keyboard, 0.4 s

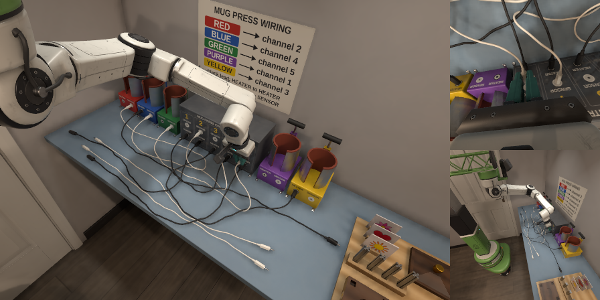R 105 637 627, 19 94 28, -84 0 55, 11. Base. Camera 736, 5 69 72, 100 -8 0

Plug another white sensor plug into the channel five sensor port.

> d4 f1 w6 x11
